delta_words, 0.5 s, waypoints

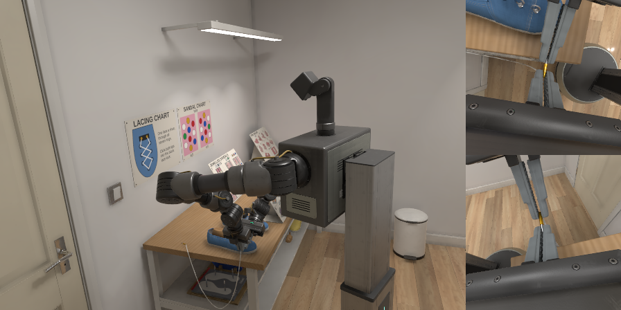R -4 773 1347, -42 52 -74, -89 -7 46, 2. L -22 761 1311, 11 92 37, 89 8 -46, 5. Base. Camera 852, -2 25 97, 100 7 0

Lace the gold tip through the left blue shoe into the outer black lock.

R right 0 tipaway 0 close 2 L right 0 close 4
